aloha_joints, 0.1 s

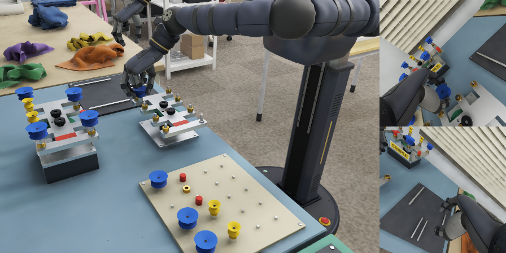R joints 114 74 -112 112 -108 60 -136, 536 -348 182, 0 0 -100, 100 0 0, 37, tips 15 21 124, 24 72 125, 6 73 125, -10 40 66, -21 39 59. L joints 97 12 -103 82 64 -63 71, 627 -37 132, 0 0 -100, -99 17 0, 26, tips 15 -26 124, 23 -67 125, 6 -67 125, -10 -42 56, -22 -41 51. Torso joints 651. Base. Camera 934 791 547, -42 -74 -52, -87 49 1
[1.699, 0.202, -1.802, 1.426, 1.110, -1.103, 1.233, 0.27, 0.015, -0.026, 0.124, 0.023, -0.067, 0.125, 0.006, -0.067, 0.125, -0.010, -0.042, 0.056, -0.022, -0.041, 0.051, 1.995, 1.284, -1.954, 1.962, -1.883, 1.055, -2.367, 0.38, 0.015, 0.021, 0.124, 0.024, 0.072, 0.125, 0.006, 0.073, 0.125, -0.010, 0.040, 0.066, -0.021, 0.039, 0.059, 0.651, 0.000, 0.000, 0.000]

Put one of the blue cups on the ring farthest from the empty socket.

[1.691, 0.081, -1.781, 1.349, 1.110, -1.140, 1.264, 0.12, 0.016, -0.036, 0.121, 0.023, -0.061, 0.123, 0.006, -0.061, 0.123, -0.011, -0.042, 0.056, -0.021, -0.041, 0.051, 1.997, 1.284, -1.953, 1.962, -1.880, 1.057, -2.368, 0.38, 0.015, 0.021, 0.124, 0.024, 0.073, 0.125, 0.006, 0.073, 0.126, -0.010, 0.040, 0.066, -0.021, 0.040, 0.059, 0.650, 0.000, 0.000, 0.000]
